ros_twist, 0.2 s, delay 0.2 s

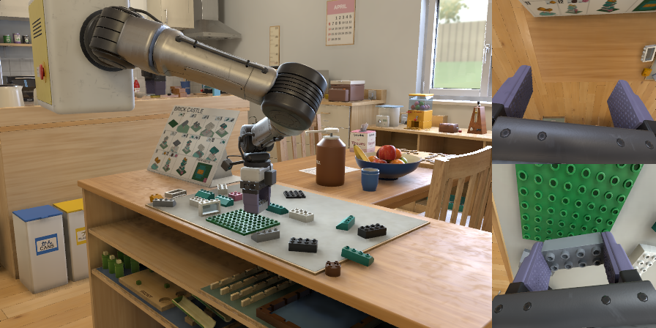R 379 -208 68, 0 0 -100, 83 56 0, 62. L 372 525 333, 0 0 -100, 0 -100 0, 94. Base. Camera -235 -1213 413, 49 85 -20, 87 -50 -1

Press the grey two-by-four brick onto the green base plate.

right_twist: {linear: {x: -0.031, y: 0.078, z: -0.038}, angular: {x: 0.01, y: 0.01, z: -0.54}}
right_gripper: {position: 0.050}
left_twist: {linear: {x: 0.000, y: 0.000, z: 0.000}, angular: {x: 0.00, y: 0.00, z: 0.00}}
left_gripper: {position: 0.094}
cmd_vel: {linear: {x: 0.000, y: 0.000}, angular: {z: 0.00}}
